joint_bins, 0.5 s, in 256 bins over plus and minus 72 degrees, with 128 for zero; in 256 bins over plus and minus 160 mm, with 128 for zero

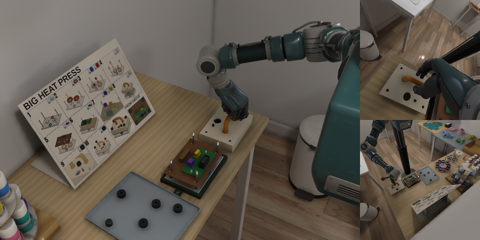R joints 41 54 -59 77 67 -101 -156, 435 -398 98, 18 -17 -97, -98 3 -18, 28, tips 15 25 124, 24 68 125, 6 68 125, -10 40 66, -21 39 60. Torso joints 842. Base. Camera 73 631 1024, 35 -66 -66, -88 -47 -1

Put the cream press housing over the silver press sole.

128 127 128 126 127 129 127 55 128 133 128 128 125 128 128 124 128 128 128 128 128 128 128 128 128 128 128
